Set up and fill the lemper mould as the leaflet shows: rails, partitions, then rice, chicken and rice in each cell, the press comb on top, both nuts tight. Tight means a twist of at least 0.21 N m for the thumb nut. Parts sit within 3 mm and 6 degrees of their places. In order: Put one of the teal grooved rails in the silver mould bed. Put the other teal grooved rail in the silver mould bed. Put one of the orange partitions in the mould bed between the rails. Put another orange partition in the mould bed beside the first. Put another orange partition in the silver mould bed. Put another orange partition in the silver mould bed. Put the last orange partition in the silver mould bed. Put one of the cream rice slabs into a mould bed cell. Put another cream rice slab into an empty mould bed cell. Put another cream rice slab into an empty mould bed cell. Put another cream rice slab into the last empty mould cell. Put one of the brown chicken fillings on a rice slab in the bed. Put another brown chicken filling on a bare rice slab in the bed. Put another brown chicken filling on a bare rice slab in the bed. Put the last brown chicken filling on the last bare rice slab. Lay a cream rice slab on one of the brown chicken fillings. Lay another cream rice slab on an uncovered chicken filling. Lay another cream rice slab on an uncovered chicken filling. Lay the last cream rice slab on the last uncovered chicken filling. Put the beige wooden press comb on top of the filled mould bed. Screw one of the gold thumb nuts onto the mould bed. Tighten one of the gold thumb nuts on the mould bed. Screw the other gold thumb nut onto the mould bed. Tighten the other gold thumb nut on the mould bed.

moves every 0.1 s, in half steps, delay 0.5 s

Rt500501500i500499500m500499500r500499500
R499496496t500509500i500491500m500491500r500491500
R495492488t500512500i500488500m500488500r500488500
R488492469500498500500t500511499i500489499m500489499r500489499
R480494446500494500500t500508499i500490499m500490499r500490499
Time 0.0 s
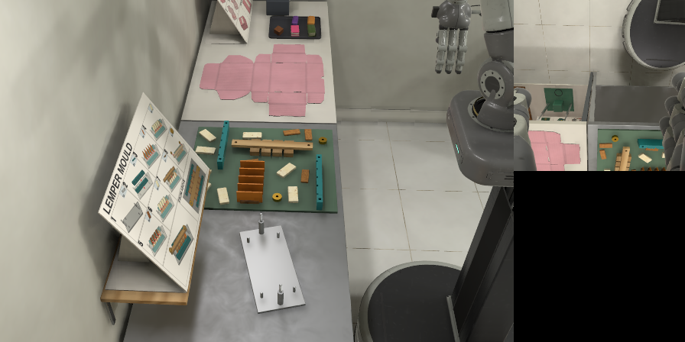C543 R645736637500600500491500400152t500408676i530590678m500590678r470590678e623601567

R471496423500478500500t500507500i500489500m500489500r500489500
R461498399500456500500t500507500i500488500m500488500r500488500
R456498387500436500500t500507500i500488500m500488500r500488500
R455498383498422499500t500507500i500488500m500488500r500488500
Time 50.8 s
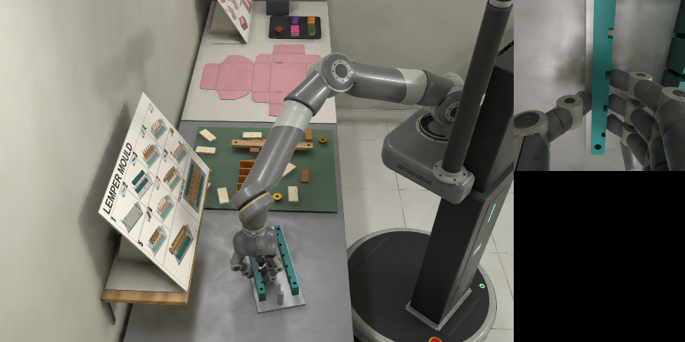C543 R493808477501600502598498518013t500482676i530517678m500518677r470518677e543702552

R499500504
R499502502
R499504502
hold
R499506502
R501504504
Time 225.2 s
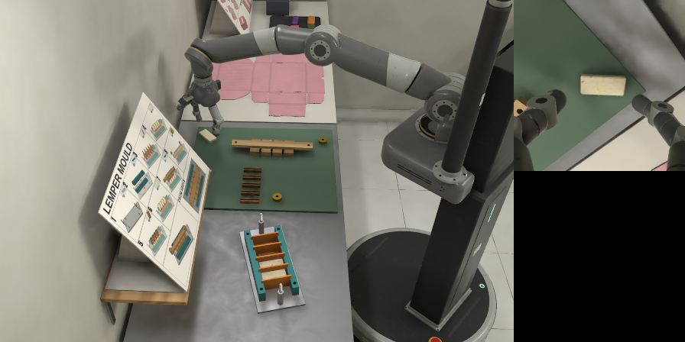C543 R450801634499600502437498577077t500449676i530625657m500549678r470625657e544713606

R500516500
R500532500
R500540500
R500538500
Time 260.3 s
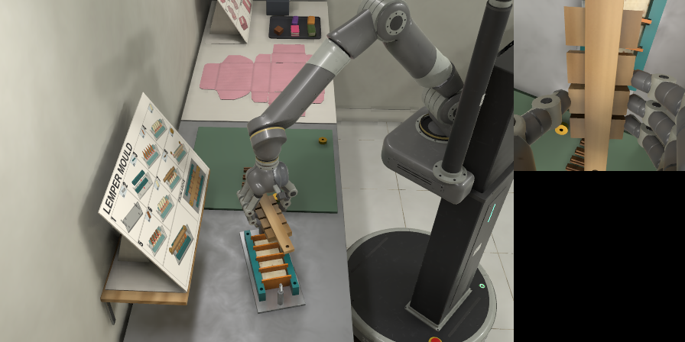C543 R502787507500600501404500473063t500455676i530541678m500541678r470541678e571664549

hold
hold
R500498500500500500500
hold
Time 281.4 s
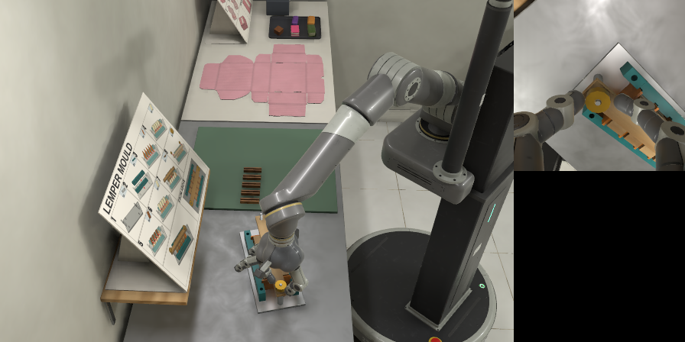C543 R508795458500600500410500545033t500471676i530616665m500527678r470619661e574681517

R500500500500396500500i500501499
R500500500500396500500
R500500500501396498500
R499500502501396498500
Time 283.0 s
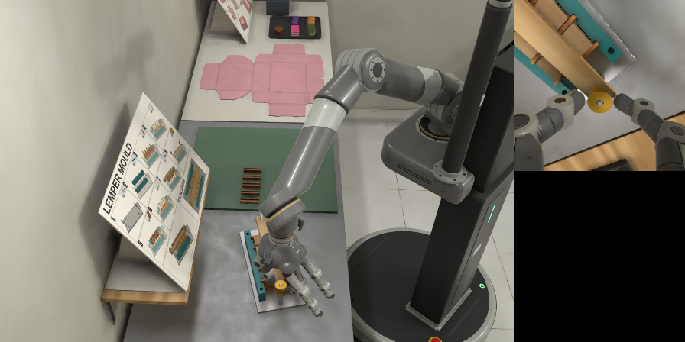C543 R508795458500600500592500461033t500471676i530624657m500527678r470624657e558687534

hold
hold
R499500502500544500500t500504500m500496500
R499500502500586500500t500505500m500495500
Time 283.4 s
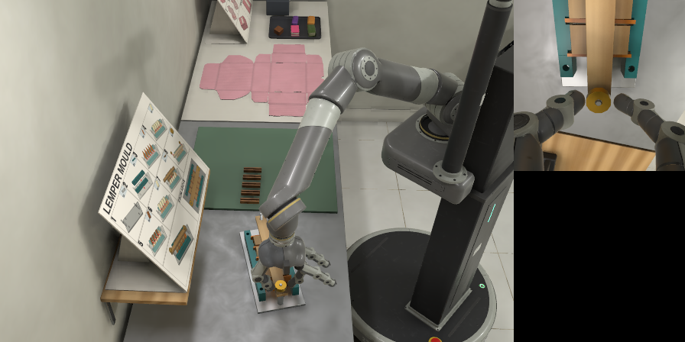C543 R508795458500600500597500524033t500471676i530624657m500527678r470624657e554690537

R502498501500600500500t500502500m500498500
R500498500500600500500t500504499i500499502m500495499r500499502
R500500500500600500500t500507498i500495504m500490497r500495505e509494492
R500500500500600500500t500509497i500493506m500487495r500493506
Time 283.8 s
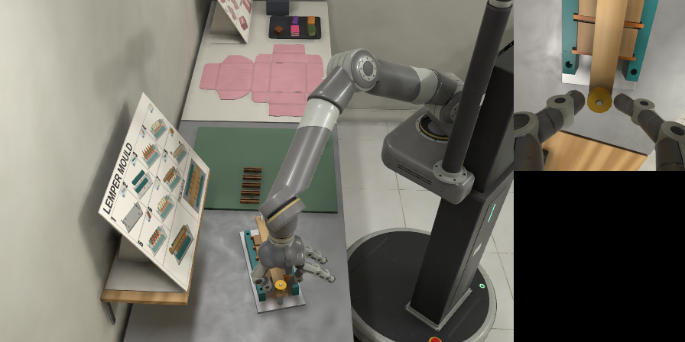C543 R508795458500600500599500513032t500471676i530624657m500527678r470624657e555689537

R499500502500600500500i500492506m500489496r500493506
R499500502500598500500i500492506m500488497r500492506
R499498502500598500500t500507498i500492506m500488497r500492506
R500498500502602501500i500492505r500492506
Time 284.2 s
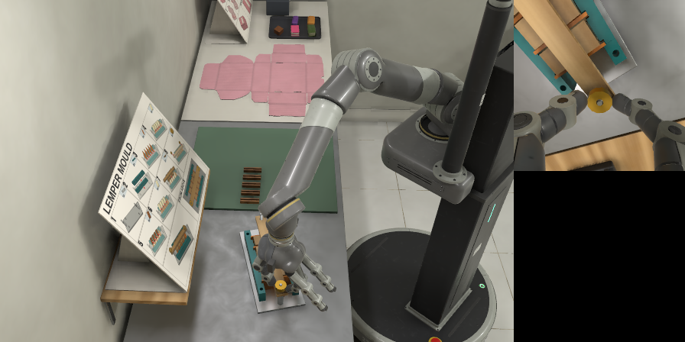C543 R508795458500600500580500440025t500475676i530623658m500523678r470623658e557687534

R500500500502604501500i500492505r500492505
R500500500499604502500i500492505m500490496r500492505
R499500502499604502500t500506498i500492505m500492497
R499498502500604500500t500505499i500492504m500493498r500494503
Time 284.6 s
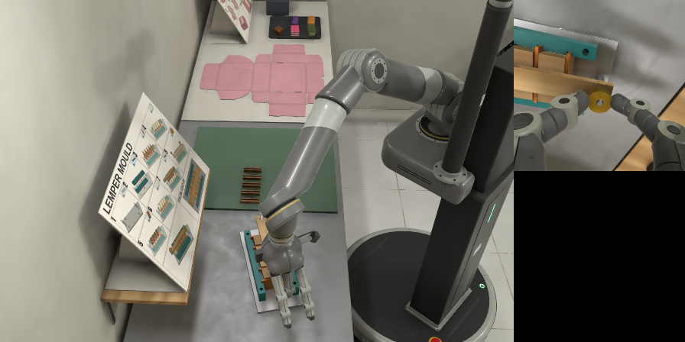C543 R508795458500600500516500401023t500476675i530614665m500522678r470614666e560685532

R500498500500604500500i500492504
R499500502500604500500t500506498i500494503m500491497r500496502
R500500500500604500500t500506498m500492497r500496502
R500500500500604500500
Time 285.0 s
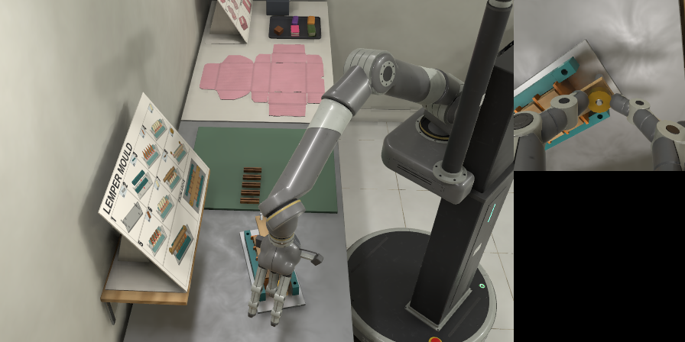C543 R509795458500600500440500420023t500476676i530604671m500522678r470605672e564683527

R499498502500604500500t500505498i500501500m500493498
R500498500500604500500
R500500500502604501500t500507498i500500499m500492498r500498500
R500500500501606502500i500498501r500498501
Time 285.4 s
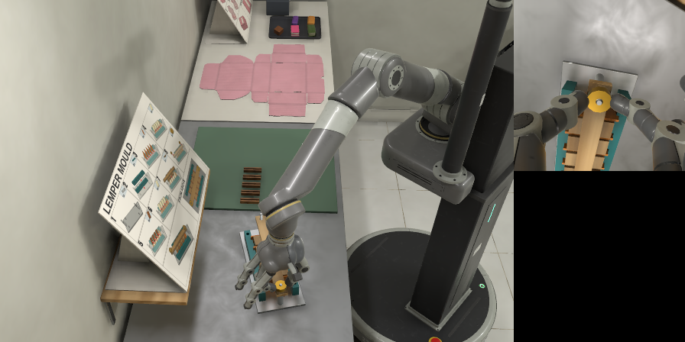C543 R509795458500600500401500487023t500476676i530596675m500522678r470600674e568682523

R500500500499608502500t500508498m500491497r500498501
R499498502500608500500t500507498
R498500501500608500500m500492497
R499500502502610501500t500506498m500493498
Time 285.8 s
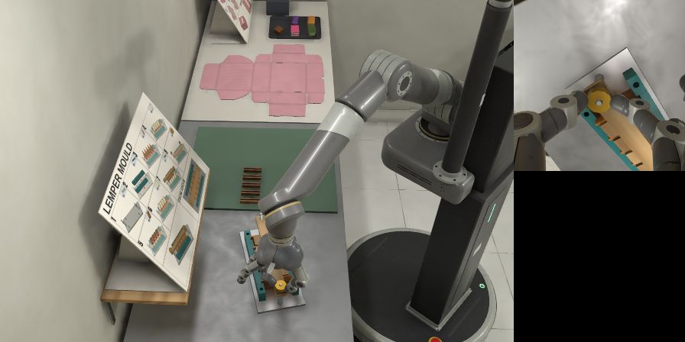C543 R509795458501600500422500562024t500475676i530597675m500522678r470597675e572682519

R499498502502610501500i500501499r500501499
R498500501499610502500i500502499m500494498r500502499
R499500502499608502500t500505498i500503498r500503498
R499498502500580500500r500503498
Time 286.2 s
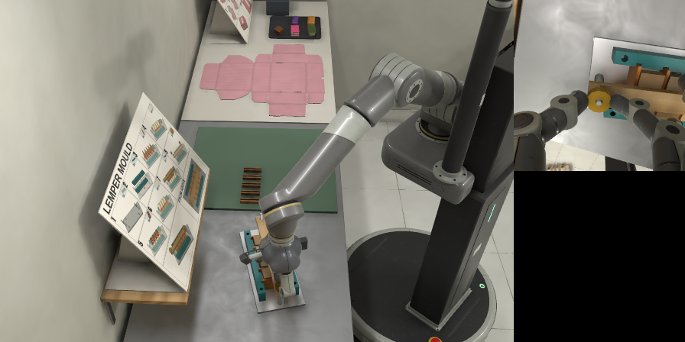C543 R509796458500600500494500600023t500475676i530596676m500522678r470595676e577682514

R500500500502536501500i500503499r500503499
Ri500502499m500492498
Ri500500501r500500501
R499498502500498500500t500503499i500501499m500495498r500501499
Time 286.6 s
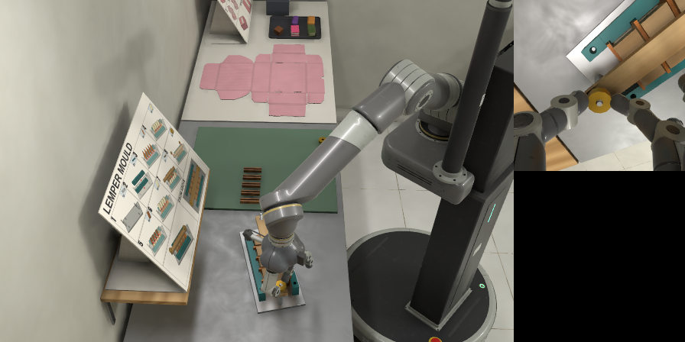C543 R509795458500600500570500571024t500476676i530597675m500522678r470597675e582683508

R499498502500470500500t500502499i500501500m500498499
R499500502500424500500t500499500i500500499m500501500r500500499
R499498502500396500500t500499500m500502500
R502498501498388499500t500497500i500499500m500503500
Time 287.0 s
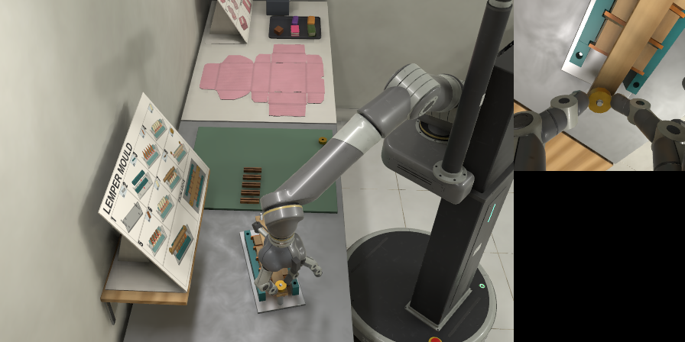C543 R508796458500600500581500559024t500476676i530600674m500523678r470600674e583684507

R502500499499388498500t500497500m500503500
R502500501501390498500
R500500500500390500500
R502500501500392500500i500511494r500510495
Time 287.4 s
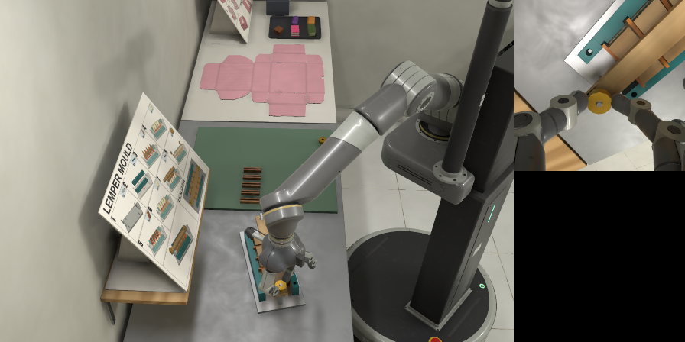C543 R508795458499600500534500594027t500474676i530599674m500524678r470599674e580683510

R502498501500394500500i500512494r500511494
R500498500498396499500i500512493r500511494
R500500500499396498500i500512492r500512492
R500500500501396498500i500511492r500512491
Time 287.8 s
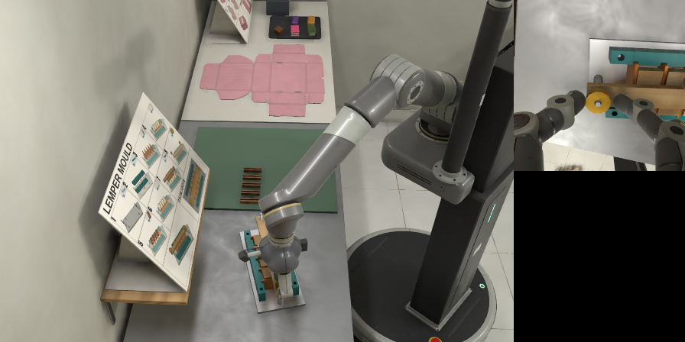C543 R508796458500600500461500592032t500471676i530600674m500527678r470599674e575682516

R500500500500394500500i500509492r500511492
R502500501500394500500i500505495r500507494
R501500502500396500500i500505496r500504496
R500500500500396500500i500505496r500502498
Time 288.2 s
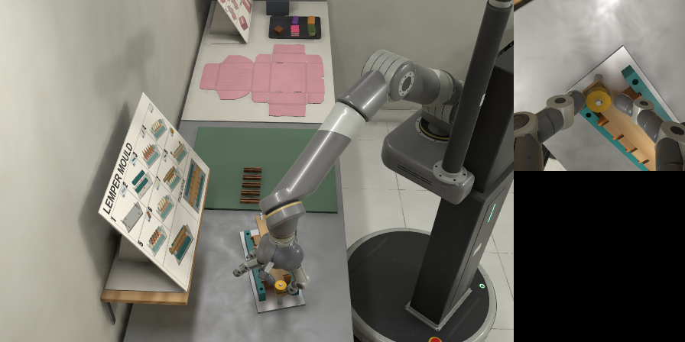C543 R508795458500600500406500535033t500471676i530613666m500527678r470612667e570682521

R500500500501394498500
R500500500501396498500i500504496
R500500500500400500500i500502498
R502498501500400500500
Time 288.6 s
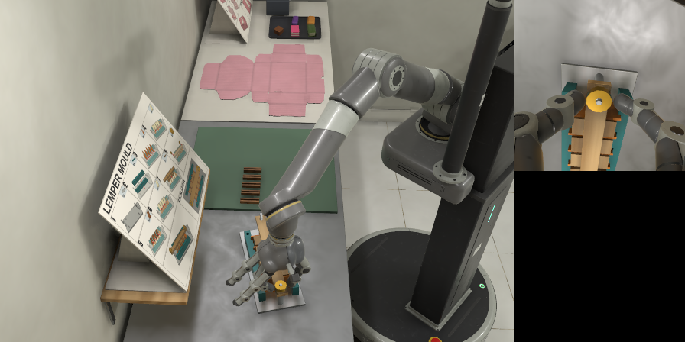C543 R508795458500600500410500456033t500471676i530619662m500527678r470623658e566683525

R501498502500400500500
R499500502500400500500
R500502500500400500500
R500500500500400500500
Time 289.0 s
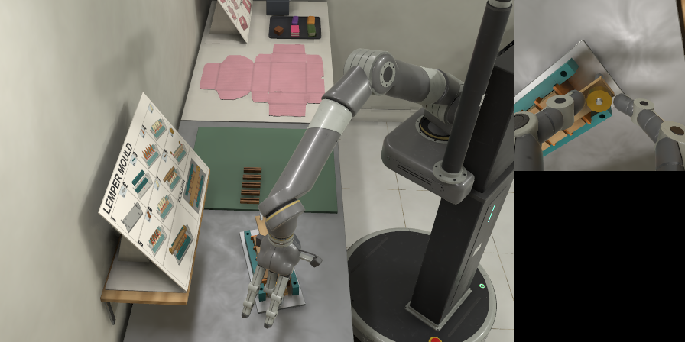C543 R508795458500600500478500402033t500471676i530624657m500527678r470624657e562684529

R500500500500400500500
R500498500500400500500
R500500500500400500500
R500500500500398500500e475522522
